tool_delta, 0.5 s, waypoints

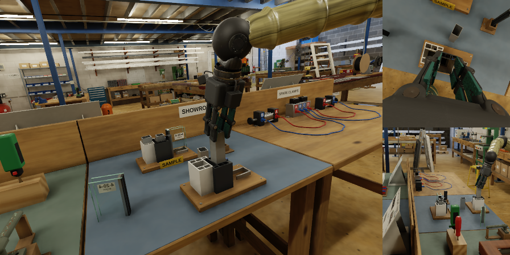R 59 159 511, -15 94 30, 89 0 45, 31. Camera 350, -2 27 96, 100 9 0

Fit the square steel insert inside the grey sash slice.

R497498504500500500469
